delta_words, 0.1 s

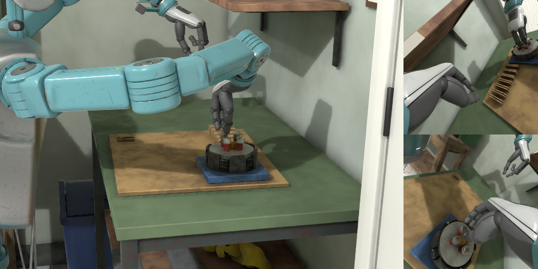R 57 439 1508, 0 100 0, -31 0 95, 18, tips 15 30 124, 24 63 125, 7 64 126. L -15 326 1814, 17 98 -5, -95 17 27, 1, tips 16 -35 124, 16 -59 125, 7 -43 74. Base. Camera 561, 0 29 96, 100 -1 0

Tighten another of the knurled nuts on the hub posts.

R away 1 ccw 27 close 1t500500500i500500500m500501499 L right 0 tipaway 0 open 1t500501500i500500500m500500500 B500500500
